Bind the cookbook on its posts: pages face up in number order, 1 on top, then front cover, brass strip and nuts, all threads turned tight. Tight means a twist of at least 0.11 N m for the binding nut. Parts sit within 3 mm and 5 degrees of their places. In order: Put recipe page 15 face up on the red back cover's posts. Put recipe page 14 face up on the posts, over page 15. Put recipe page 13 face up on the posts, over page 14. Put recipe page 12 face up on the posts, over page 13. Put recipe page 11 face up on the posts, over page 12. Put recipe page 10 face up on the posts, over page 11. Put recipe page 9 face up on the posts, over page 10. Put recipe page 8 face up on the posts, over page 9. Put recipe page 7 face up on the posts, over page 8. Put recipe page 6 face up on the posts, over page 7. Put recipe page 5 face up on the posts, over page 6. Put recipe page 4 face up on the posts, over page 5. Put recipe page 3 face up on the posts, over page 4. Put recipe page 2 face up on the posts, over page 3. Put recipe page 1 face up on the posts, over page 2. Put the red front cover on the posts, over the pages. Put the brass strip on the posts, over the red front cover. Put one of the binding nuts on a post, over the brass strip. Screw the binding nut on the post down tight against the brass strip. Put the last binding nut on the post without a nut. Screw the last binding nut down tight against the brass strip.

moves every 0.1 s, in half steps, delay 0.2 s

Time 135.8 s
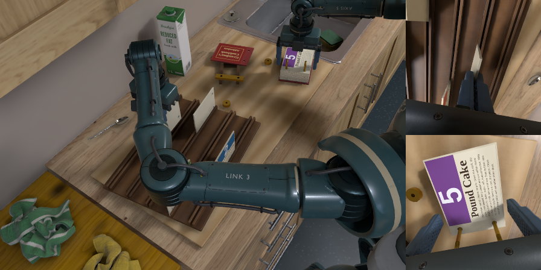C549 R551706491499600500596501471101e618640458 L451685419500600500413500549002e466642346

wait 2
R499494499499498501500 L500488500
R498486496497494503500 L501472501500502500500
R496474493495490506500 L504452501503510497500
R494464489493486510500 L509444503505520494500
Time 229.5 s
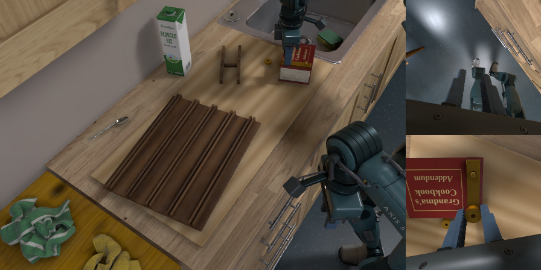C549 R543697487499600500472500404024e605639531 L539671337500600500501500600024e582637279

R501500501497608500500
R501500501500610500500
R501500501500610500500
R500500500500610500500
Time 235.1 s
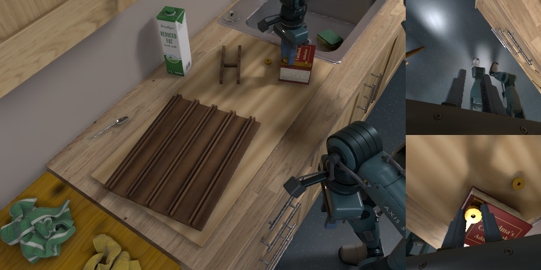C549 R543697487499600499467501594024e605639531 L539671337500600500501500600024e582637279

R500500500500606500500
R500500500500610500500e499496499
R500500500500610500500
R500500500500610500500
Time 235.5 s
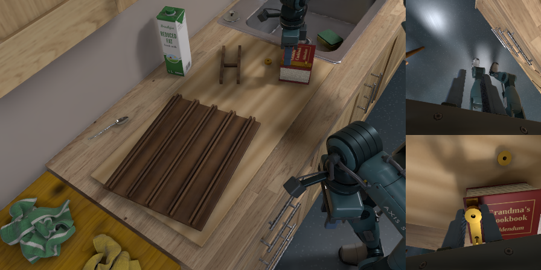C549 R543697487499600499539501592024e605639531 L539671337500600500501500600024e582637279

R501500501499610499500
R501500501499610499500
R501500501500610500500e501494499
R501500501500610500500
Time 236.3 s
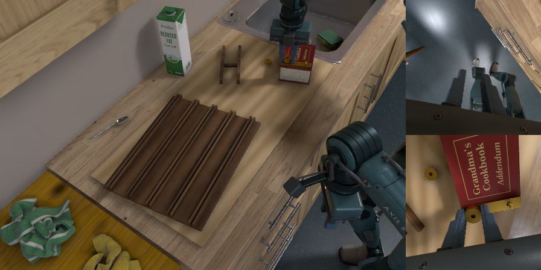C549 R543697487499600500593501462024e605639531 L539671337500600500501500600024e582637279

R501500501500608500500e503496500
R501500501500610500500
R501500501499610499500
R501500501499610499500
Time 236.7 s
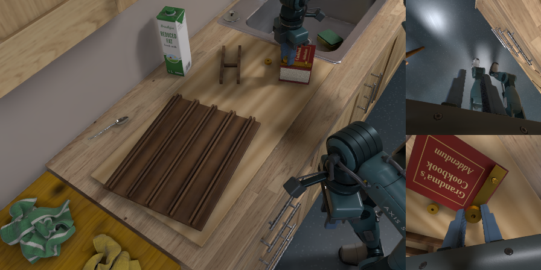C549 R543697487499600500524500403024e605639531 L539671337500600500501500600024e582637279

R501500501500610500500
R501500501500610500500e503496500
R501500501500610500500
R500500500500610500500
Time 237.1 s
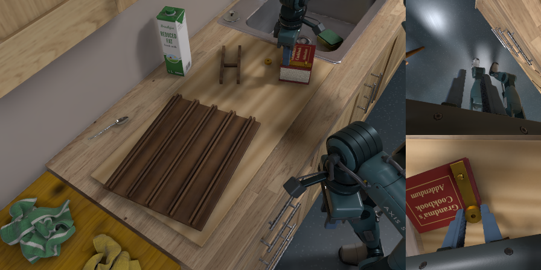C549 R543698487499600500454499411024e605639531 L539671337500600500501500600024e582637279

R500500500499610501500
R500500500499610501500
R500500500500610500500
R500500500500606500500e499496499
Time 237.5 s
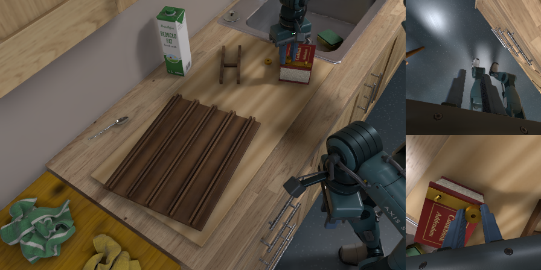C549 R543698487499600500403499475024e605639531 L539671337500600500501500600024e582637279

R500500500499586501500 Le497504503
R500500500499558501510e503496500
R500500500500532500506
hold
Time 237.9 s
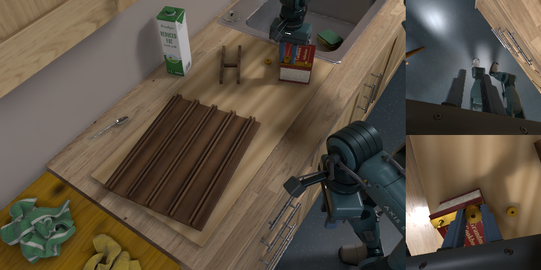C549 R543698487499600499415499553024e605639531 L539671337500600500501500600024e582637279

hold
hold
hold
hold
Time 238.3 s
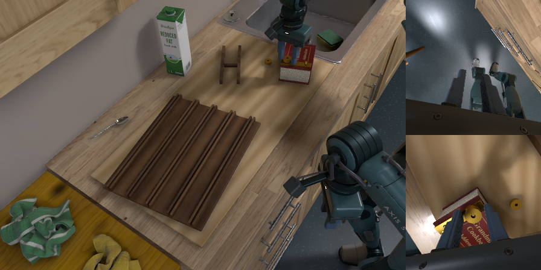C549 R543698487499600500420500560034e605638531 L539671337500600500501500600024e582637279

hold
hold
R500500500500484500500
R500500500500462500500
R500500500500432500500
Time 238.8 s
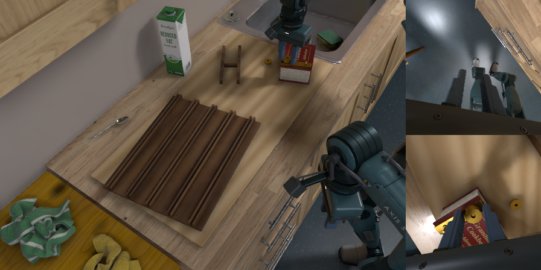C549 R543698487499600500419499559030e605638531 L539671337500600500501500600024e582637279

R500498500500408500500
R500498500500396500500
R500500500500392500500
R500502500500390500500
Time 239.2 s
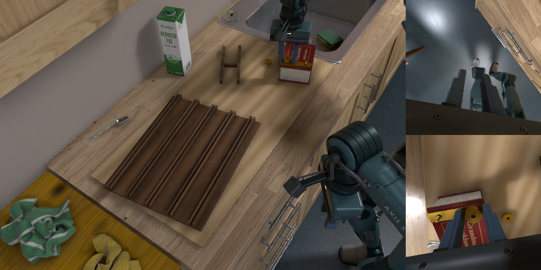C549 R543697487499600499400499507030e605639531 L539671337500600500501500600024e582637279

R500500500501390501500e501494499
R500500500501390501500
R500500500500390500500
R500500500500390500500
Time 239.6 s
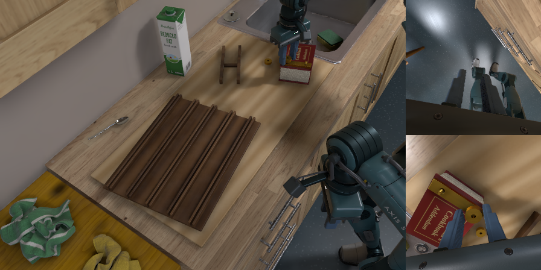C549 R543698487499600499421499439030e605639531 L539671337500600500501500600024e582637279

R500500500500390500500
R500500500500390500500
R500500500501390501500e501494499
R500500500501390501500
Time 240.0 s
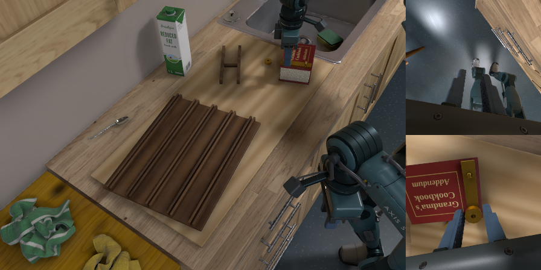C549 R543698487499600499493499400030e605639531 L539671337500600500501500600024e582637279

R500498500500390500500
R500500500500390500500
R500500500500390500500
R500500500500390500500
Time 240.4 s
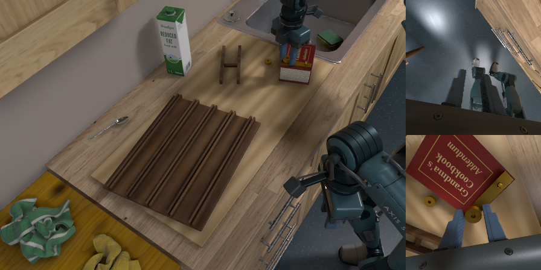C549 R543697487499600499569500427030e605639531 L539671337500600500501500600024e582637279

R500500500500390500500
R500500500501390501500e501494499
R501502501501390501500
R500500500500392500500
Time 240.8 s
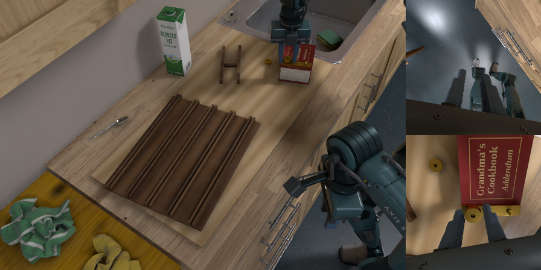C549 R543697487499600499600501502030e605639531 L539671337500600500501500600024e582637279

R500500500501390499500
R500500500500388500500
R500500500500390500500
R500500500500392500500
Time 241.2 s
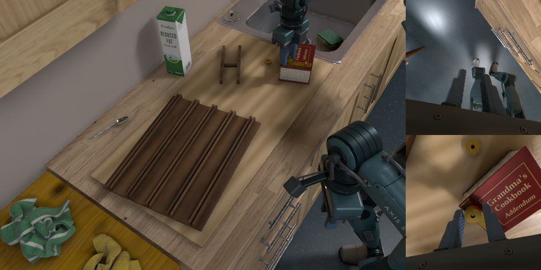C549 R543697487499600499557501582030e605639531 L539671337500600500501500600024e582637279

R500500500500398500500e497496497
R500500500500422500500 Le497504503
R500500500501448501500e499496499
R500500500501474501500
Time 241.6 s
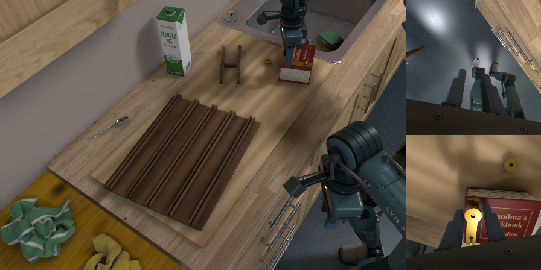C549 R543697487499600499484501599030e605639531 L539671337500600500501500600024e582637279

hold
hold
R500500500500502500488
hold
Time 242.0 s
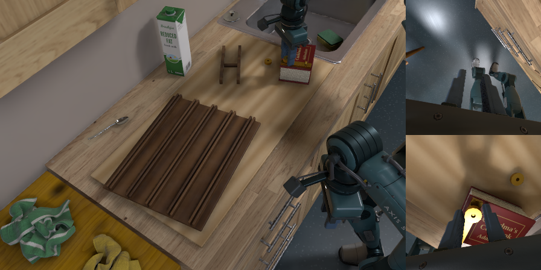C549 R543697487499600499467500594030e605639531 L539671337500600500501500600024e582637279

R500502500
hold
hold
hold
R500502500499536499490
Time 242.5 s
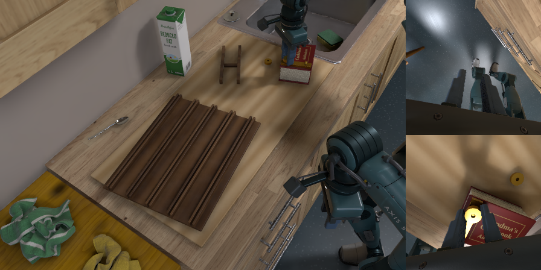C549 R543698487499600499468500595024e605639531 L539671337500600500501500600024e582637279

R500502500499574499500
R500502500500594500500
R500502500500604500500
R500502500499608499500
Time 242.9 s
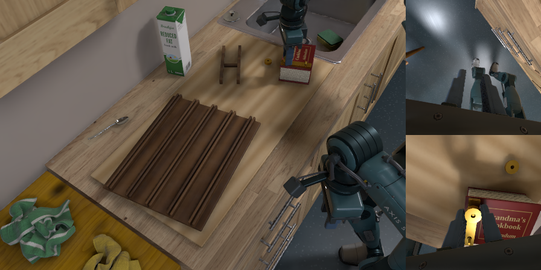C549 R543698487499600500514501599023e605639531 L539671337500600500501500600024e582637279

R500502500499610499500
R500500500500612500500e503496500
R499500501500610500500
R499500501500608500500
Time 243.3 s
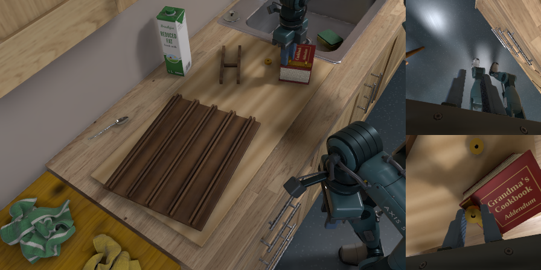C549 R543698487499600499576501565023e605639531 L539671337500600500501500600024e582637279

R501500501500608500500
R501500501500610500500
R501500501500612500500e501496499
R501500501500610500500
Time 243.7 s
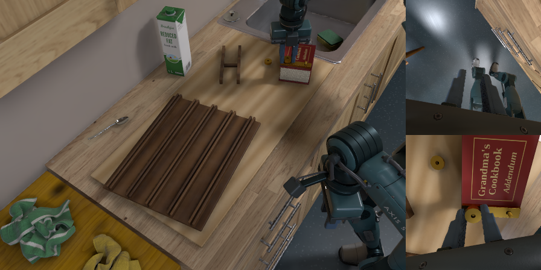C549 R543698487499600499599501488023e605639531 L539671337500600500501500600024e582637279

R501500501500610500500
R501500501500610500500
R501500501500608500500
R501500501500610500500e501494499
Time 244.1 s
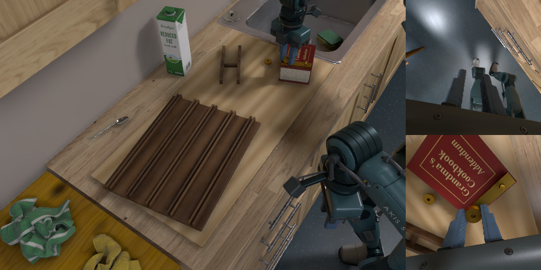C549 R543698487499600499558500418023e605639531 L539671337500600500501500600024e582637279

R501500501500610500500
R501500501500600500500
R501500501500586500500
R500500500500550500500
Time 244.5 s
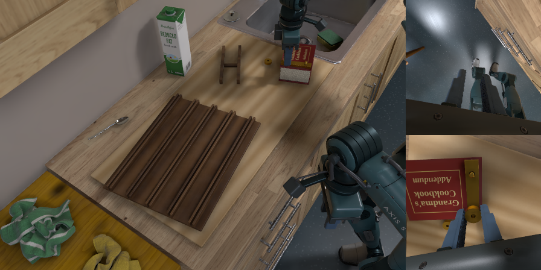C549 R543698487499600500471500404023e605639531 L539671337500600500501500600024e582637279

hold
R501500499499502501500
hold
hold
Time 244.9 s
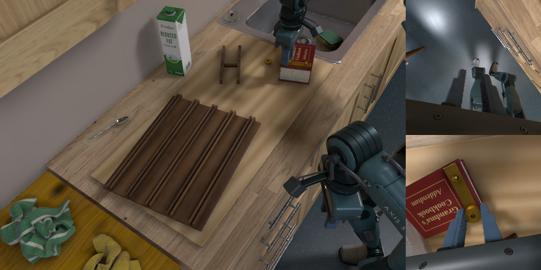C549 R543698487499600500451499413023e605639531 L539671337500600500501500600024e582637279

R500500500499544499500
R500500500499582499500
R500500500500558500500
R500500500500520500500
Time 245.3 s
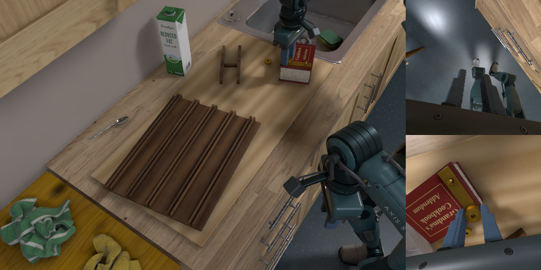C549 R543698487500600499432499426023e605639531 L539671337500600500501500600024e582637279

hold
hold
R500500500500516500500
R500500500500528500500
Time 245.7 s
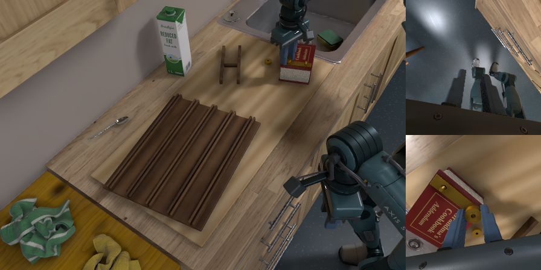C549 R543698487499600499421499439023e605639531 L539671337500600500501500600024e582637279

R500500500500520500500
hold
hold
R500500500500516500500
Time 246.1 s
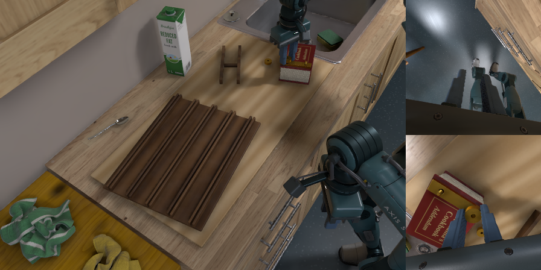C549 R543698487499600499414499449023e605639531 L539671337500600500501500600024e582637279

R500500500500528500500
R500500500500520500500e503492500
hold
R500500500500504500500
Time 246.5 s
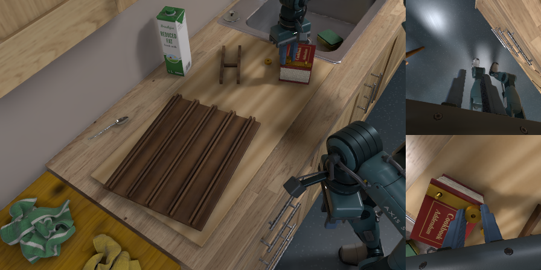C549 R543698487499600499409499460024e605639531 L539671337500600500501500600024e582637279

hold
hold
R500500500500502500512
hold
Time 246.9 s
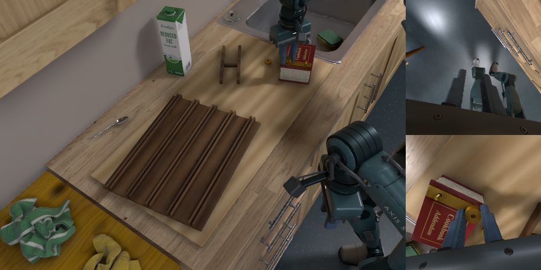C549 R543698487499600499408499461024e605638531 L539671337500600500501500600024e582637279

hold
hold
hold
hold
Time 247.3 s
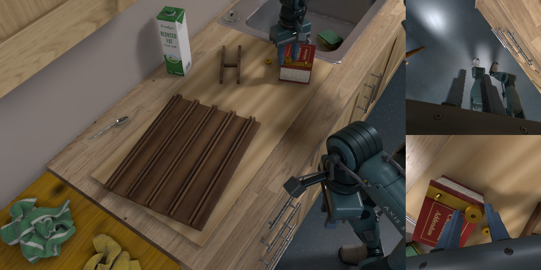C549 R543698487499600499408499462036e605638531 L539671337500600500501500600024e582637279

R500492500500500500504
R500482500
R500470500
R501464499
R500468500
R500480500500494500500
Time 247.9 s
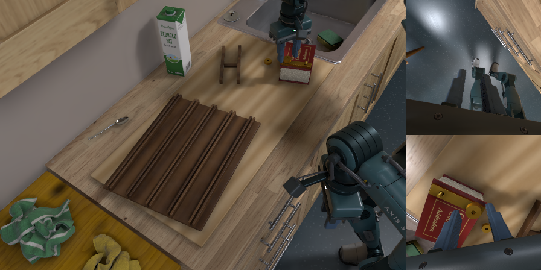C549 R543694487499600499408499462040e605638531 L539671337500600500501500600024e582637279

R500490500500464500500
R500496500500430500500
R500500500500406500500
R500500500500396500500
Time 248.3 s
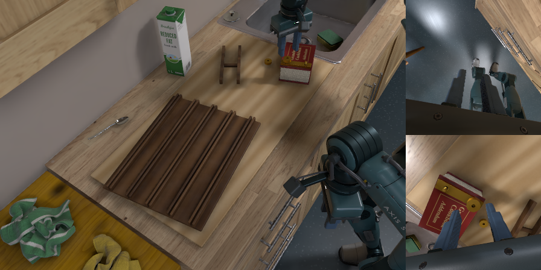C549 R543689487499600499413499452040e605637531 L539671337500600500501500600024e582637279

R500500500500394500500
R500500500500392500500e499498499
R500500500501392501500
R500500500501392501500
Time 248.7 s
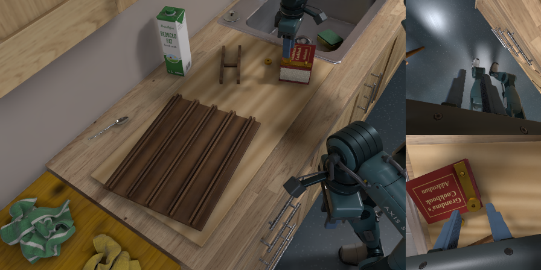C549 R543689487500600499469499405040e605638531 L539671337500600500501500600024e582637279

R500500500500392500500
R500500500500394500500e499498499
R500500500500402500500 Le497504503
R499500501500414500500e500498500
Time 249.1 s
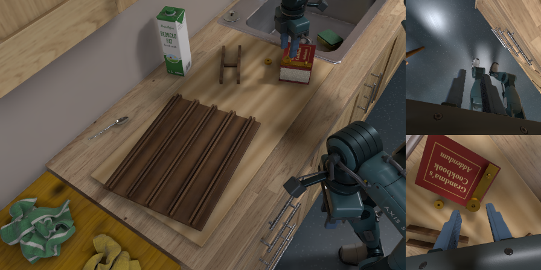C549 R543689487499600500549500413040e605638531 L539671337500600500501500600024e582637279

R495500509500444500500 Le497502503
R491500519500476500500e503492500
R483504536500484500500e504496501
R472506550500480500500
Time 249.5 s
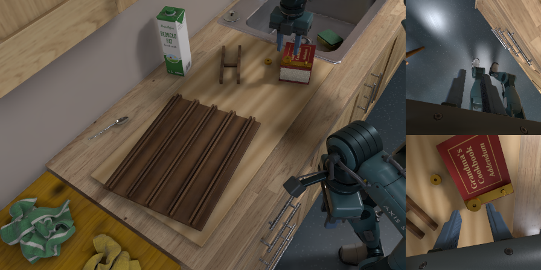C549 R543689488499600499590501456040e605638531 L539671337500600500501500600024e582637279

R466522562501476499500
R462536566501474499500
R469548556500478500500
R477554539500484500500
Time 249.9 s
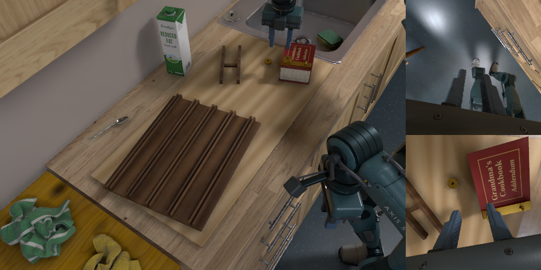C549 R537691498500600500596500471040e605638531 L539671337500600500501500600024e582637279

R488556522
R495554509501496501500
R497542503
R500526500
